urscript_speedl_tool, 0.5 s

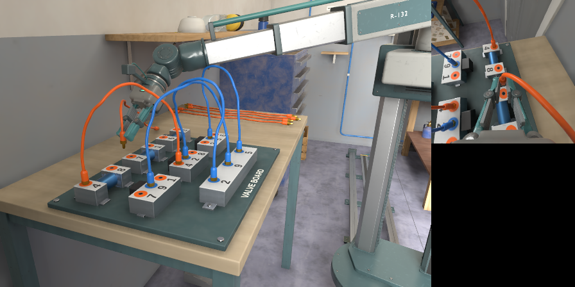R -214 243 748, -39 67 -63, -85 0 52, 12. Base. Camera 355, 0 34 94, 100 0 0

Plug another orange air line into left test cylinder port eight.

speedl(in_tool([0.036, -0.014, 0.076, 0.09, -0.05, -0.08]), a=5)
rq_move(255)
set_base([0.000, 0.000, 0.000])
